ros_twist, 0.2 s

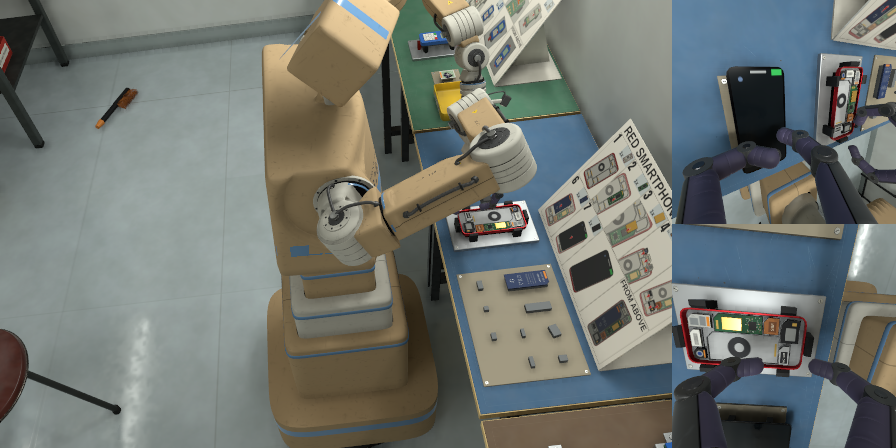R 323 -55 54, -1 0 -100, -100 -3 1, 45, tips 0 -29 130, 0 33 133. L 372 105 73, 0 -47 -88, 0 -88 47, 0, tips 0 0 146, 0 -11 109. Base. Camera 24 -1007 1201, -1 64 -77, 99 -9 -9

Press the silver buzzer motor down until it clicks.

right_twist: {linear: {x: 0.065, y: -0.139, z: 0.018}, angular: {x: 0.00, y: 0.00, z: 1.20}}
right_gripper: {position: 0.040}
right_thumb: {thumb_x: 0.000, thumb_y: 0.000, thumb_z: 0.000}
right_index: {index_x: 0.000, index_y: -0.011, index_z: -0.002}
left_twist: {linear: {x: 0.000, y: 0.000, z: 0.000}, angular: {x: 0.00, y: 0.00, z: 0.00}}
left_gripper: {position: 0.000}
left_thumb: {thumb_x: 0.000, thumb_y: 0.000, thumb_z: 0.000}
left_index: {index_x: 0.000, index_y: 0.000, index_z: 0.000}
cmd_vel: {linear: {x: 0.000, y: 0.000}, angular: {z: 0.00}}
